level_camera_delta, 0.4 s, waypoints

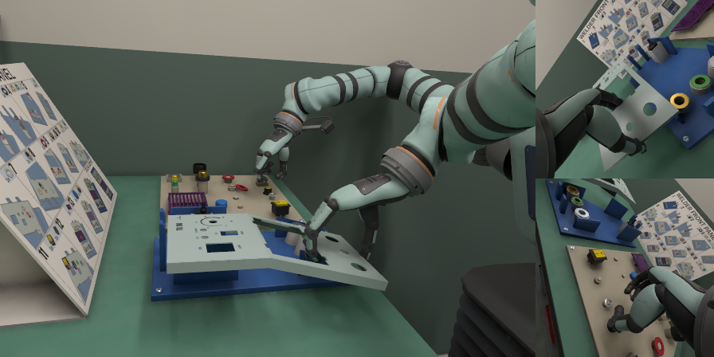R 23 256 811, 0 100 0, -72 0 -69, 14, tips 14 20 90, 14 58 92, 5 37 63. L 104 230 449, -13 99 -4, 96 13 24, 57, tips 12 -3 104, 19 -75 105, 3 -70 105. Base. Camera 294, 2 29 96, 100 -7 0

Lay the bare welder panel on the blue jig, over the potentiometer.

R500500500500500500501t500500500i500500500m500500501 L477503586500500502486t503463493i499523498m500508499
